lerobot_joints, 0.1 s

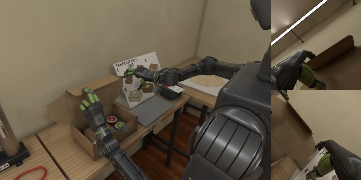R joints 75 38 -86 119 -1 -71 71, 564 -64 1022, 69 -1 -72, 69 33 65, 88, tips 15 -5 125, 24 98 125, 6 98 125, -10 40 66, -22 39 59. L joints 7 6 -2 97 3 31 4, 566 213 1036, 99 -8 14, 14 0 -99, 86, tips 15 5 124, 23 -94 126, 6 -98 125, -10 -40 66, -21 -39 60. Torso joints 407. Base. Camera 23 506 1412, 59 -65 -49, -73 -68 2
{"right_j1.pos": 75.2, "right_j2.pos": 37.6, "right_j3.pos": -86.2, "right_j4.pos": 119.3, "right_j5.pos": -0.9, "right_j6.pos": -70.7, "right_j7.pos": 71.0, "right_grip.pos": 92, "right_thumb_x.pos": 14.6, "right_thumb_y.pos": -5.0, "right_thumb_z.pos": 124.6, "right_index_x.pos": 23.6, "right_index_y.pos": 97.8, "right_index_z.pos": 125.3, "right_middle_x.pos": 6.1, "right_middle_y.pos": 98.4, "right_middle_z.pos": 125.3, "right_ring_x.pos": -9.8, "right_ring_y.pos": 40.0, "right_ring_z.pos": 65.8, "right_little_x.pos": -21.6, "right_little_y.pos": 38.8, "right_little_z.pos": 59.4, "left_j1.pos": 7.2, "left_j2.pos": 6.2, "left_j3.pos": -1.5, "left_j4.pos": 97.2, "left_j5.pos": 2.7, "left_j6.pos": 31.0, "left_j7.pos": 4.4, "left_grip.pos": 90, "left_thumb_x.pos": 15.2, "left_thumb_y.pos": 4.8, "left_thumb_z.pos": 124.2, "left_index_x.pos": 23.5, "left_index_y.pos": -94.2, "left_index_z.pos": 125.8, "left_middle_x.pos": 6.0, "left_middle_y.pos": -98.1, "left_middle_z.pos": 124.9, "left_ring_x.pos": -9.6, "left_ring_y.pos": -40.3, "left_ring_z.pos": 66.4, "left_little_x.pos": -21.5, "left_little_y.pos": -39.4, "left_little_z.pos": 60.0, "t1.pos": 407.1, "forward.pos": 0.0, "left.pos": 0.0, "turn_left.pos": 0.0}

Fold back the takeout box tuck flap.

{"right_j1.pos": 71.2, "right_j2.pos": 38.9, "right_j3.pos": -85.3, "right_j4.pos": 116.8, "right_j5.pos": -13.0, "right_j6.pos": -67.8, "right_j7.pos": 78.5, "right_grip.pos": 92, "right_thumb_x.pos": 14.6, "right_thumb_y.pos": -5.0, "right_thumb_z.pos": 124.7, "right_index_x.pos": 23.6, "right_index_y.pos": 98.0, "right_index_z.pos": 125.2, "right_middle_x.pos": 6.0, "right_middle_y.pos": 98.9, "right_middle_z.pos": 125.6, "right_ring_x.pos": -9.9, "right_ring_y.pos": 40.1, "right_ring_z.pos": 65.8, "right_little_x.pos": -21.5, "right_little_y.pos": 38.6, "right_little_z.pos": 59.5, "left_j1.pos": 3.6, "left_j2.pos": 6.1, "left_j3.pos": -1.2, "left_j4.pos": 100.8, "left_j5.pos": 2.8, "left_j6.pos": 24.4, "left_j7.pos": 4.1, "left_grip.pos": 86, "left_thumb_x.pos": 15.2, "left_thumb_y.pos": 5.0, "left_thumb_z.pos": 124.2, "left_index_x.pos": 23.1, "left_index_y.pos": -86.4, "left_index_z.pos": 127.1, "left_middle_x.pos": 6.0, "left_middle_y.pos": -98.4, "left_middle_z.pos": 125.3, "left_ring_x.pos": -9.6, "left_ring_y.pos": -40.3, "left_ring_z.pos": 66.5, "left_little_x.pos": -21.3, "left_little_y.pos": -39.4, "left_little_z.pos": 60.1, "t1.pos": 407.3, "forward.pos": 0.0, "left.pos": 0.0, "turn_left.pos": 0.0}
